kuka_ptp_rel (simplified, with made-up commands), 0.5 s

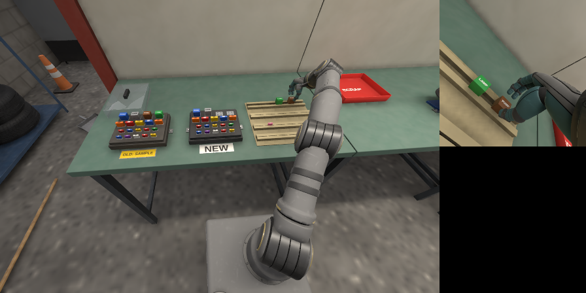R joints 27 49 -4 43 29 52 -40, 647 -245 52, 10 0 -100, 100 0 10, 32, tips 13 17 105, 20 62 105, 5 62 105. Torso joints 403. Base. Camera 15 152 505, 62 -5 -78, -8 -100 0

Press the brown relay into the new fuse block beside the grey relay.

PTP_REL {A1 0.06, A2 0.10, A3 0.23, A4 0.88, A5 0.16, A6 -0.90, A7 -0.50}
